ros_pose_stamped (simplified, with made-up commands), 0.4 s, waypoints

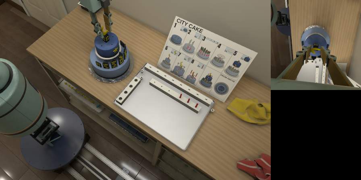R 521 -254 281, 1 0 -100, 99 -12 1, 41. Base. Camera 18 -824 1044, 37 30 -88, 58 -81 -3
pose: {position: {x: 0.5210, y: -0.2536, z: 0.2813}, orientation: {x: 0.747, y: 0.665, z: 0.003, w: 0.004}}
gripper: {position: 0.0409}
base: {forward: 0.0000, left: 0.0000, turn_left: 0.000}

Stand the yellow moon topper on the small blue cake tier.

pose: {position: {x: 0.5212, y: -0.2537, z: 0.2811}, orientation: {x: 0.747, y: 0.665, z: 0.003, w: 0.004}}
gripper: {position: 0.0641}
base: {forward: 0.0001, left: 0.0002, turn_left: 0.000}
